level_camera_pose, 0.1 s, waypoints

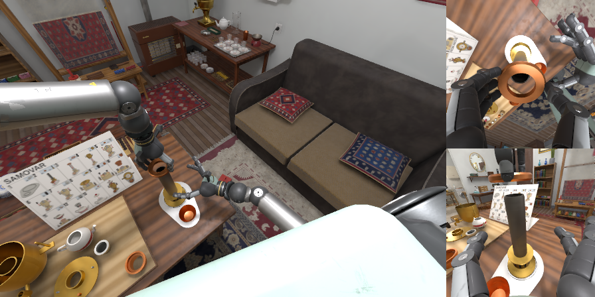R -164 663 342, -96 9 28, 28 0 96, 118, tips 0 -69 145, 23 102 129, 0 67 147, -23 102 129. L -243 566 353, -1 100 -1, 96 1 -28, 79, tips 0 50 145, 23 -40 146, 0 -46 146, -23 -42 146. Base. Head -19 53. Camera 877, 0 79 61, 100 0 0
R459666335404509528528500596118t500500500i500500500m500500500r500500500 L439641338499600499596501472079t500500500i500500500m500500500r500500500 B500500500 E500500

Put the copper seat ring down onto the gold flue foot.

R459666336404508528528499596118 L439645338499600499597501474065t500482499i500507499m500515499r500509499
